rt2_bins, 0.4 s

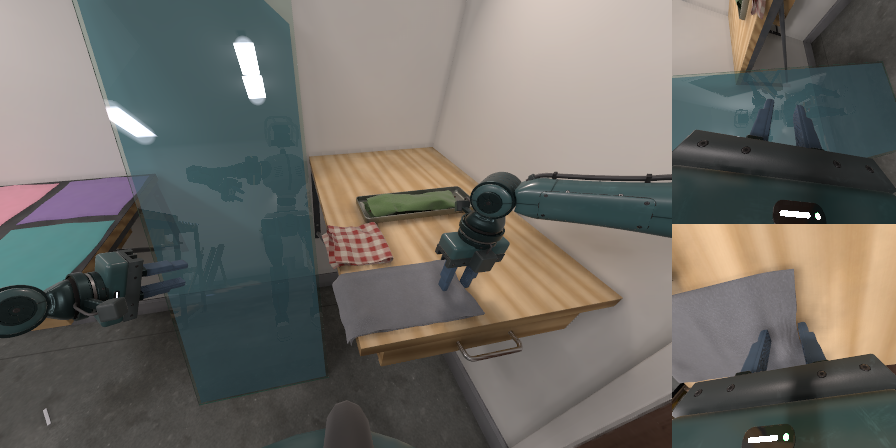R 478 -230 833, -1 4 -100, 23 -97 -4, 39. L 448 323 869, 74 -48 -48, -40 25 -88, 28. Base. Head 2 38. Camera 115 3 1260, 79 3 -61, 4 -100 0

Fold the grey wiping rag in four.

0 127 131 128 128 128 127 187 128 128 128 128 128 128 189 128 128 128 128 128
